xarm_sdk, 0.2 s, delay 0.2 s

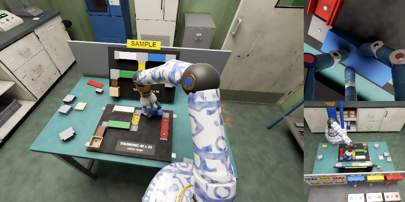R 497 216 904, 1 -22 -97, 3 97 -22, 29, tips 0 -18 143, 24 4 144, -24 5 144. Base. Camera 15 160 1554, 65 8 -75, 12 -99 0
arm.set_servo_cartesian([497.0, 215.8, 903.7, -167.1, 0.7, 178.6])
arm.set_gripper_position(171)
arm.move_thumb(0.0, -18.5, 143.2)
arm.move_index(23.7, 3.8, 144.0)
arm.move_middle(-23.9, 4.7, 144.1)
base.move(0.0, 0.0, 0.0)

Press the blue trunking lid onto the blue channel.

arm.set_servo_cartesian([497.4, 212.6, 908.5, -166.9, 0.3, 178.5])
arm.set_gripper_position(94)
arm.move_thumb(0.0, -20.9, 144.9)
arm.move_index(15.6, 8.8, 144.1)
arm.move_middle(-15.8, 8.6, 144.2)
base.move(0.0, -0.2, 0.0)
